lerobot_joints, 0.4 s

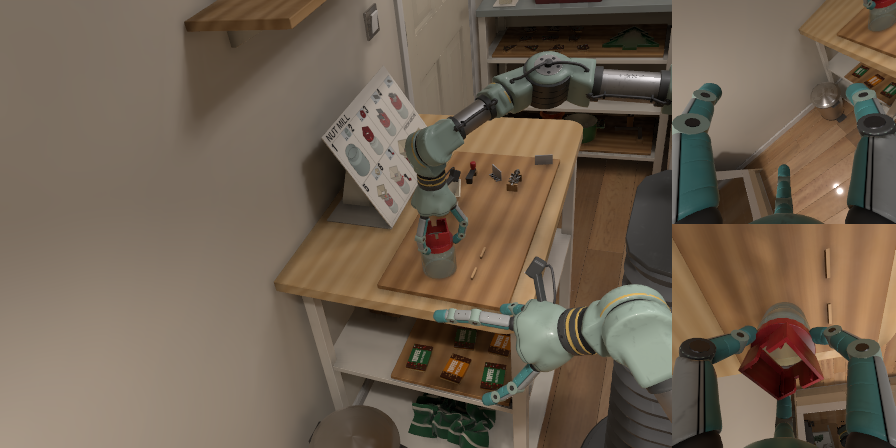R joints 99 -1 -112 57 135 -91 -57, 595 20 107, 2 -1 -100, -75 67 -3, 66, tips 0 -42 146, 34 20 145, -36 21 146. L joints -28 61 68 142 -126 92 -105, 362 433 282, 84 -13 -52, -21 -97 -9, 142, tips 0 82 147, 71 -41 147, -71 -41 147. Torso joints 372. Base. Camera 147 1038 986, 46 -67 -58, -87 -45 -18
{"right_j1.pos": 98.7, "right_j2.pos": -1.0, "right_j3.pos": -112.4, "right_j4.pos": 56.9, "right_j5.pos": 135.3, "right_j6.pos": -90.5, "right_j7.pos": -57.3, "right_grip.pos": 46, "right_thumb_x.pos": 0.0, "right_thumb_y.pos": -42.0, "right_thumb_z.pos": 146.1, "right_index_x.pos": 34.0, "right_index_y.pos": 20.1, "right_index_z.pos": 145.5, "right_middle_x.pos": -35.6, "right_middle_y.pos": 20.6, "right_middle_z.pos": 145.7, "left_j1.pos": -28.0, "left_j2.pos": 60.7, "left_j3.pos": 68.5, "left_j4.pos": 142.3, "left_j5.pos": -126.3, "left_j6.pos": 92.3, "left_j7.pos": -105.2, "left_grip.pos": 100, "left_thumb_x.pos": 0.0, "left_thumb_y.pos": 82.0, "left_thumb_z.pos": 146.6, "left_index_x.pos": 71.1, "left_index_y.pos": -41.0, "left_index_z.pos": 146.5, "left_middle_x.pos": -71.1, "left_middle_y.pos": -41.1, "left_middle_z.pos": 146.5, "t1.pos": 372.3, "forward.pos": 0.0, "left.pos": 0.0, "turn_left.pos": 0.0}

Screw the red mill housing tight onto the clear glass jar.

{"right_j1.pos": 101.0, "right_j2.pos": -3.1, "right_j3.pos": -121.0, "right_j4.pos": 55.7, "right_j5.pos": 140.6, "right_j6.pos": -84.0, "right_j7.pos": -11.1, "right_grip.pos": 36, "right_thumb_x.pos": 0.0, "right_thumb_y.pos": -11.1, "right_thumb_z.pos": 135.7, "right_index_x.pos": -4.4, "right_index_y.pos": -1.1, "right_index_z.pos": 126.0, "right_middle_x.pos": 2.8, "right_middle_y.pos": -1.8, "right_middle_z.pos": 126.9, "left_j1.pos": -28.0, "left_j2.pos": 60.9, "left_j3.pos": 68.2, "left_j4.pos": 142.2, "left_j5.pos": -126.4, "left_j6.pos": 92.2, "left_j7.pos": -105.1, "left_grip.pos": 100, "left_thumb_x.pos": 0.0, "left_thumb_y.pos": 82.0, "left_thumb_z.pos": 146.6, "left_index_x.pos": 71.1, "left_index_y.pos": -41.0, "left_index_z.pos": 146.5, "left_middle_x.pos": -71.1, "left_middle_y.pos": -41.1, "left_middle_z.pos": 146.5, "t1.pos": 372.2, "forward.pos": 0.1, "left.pos": -0.1, "turn_left.pos": 0.0}
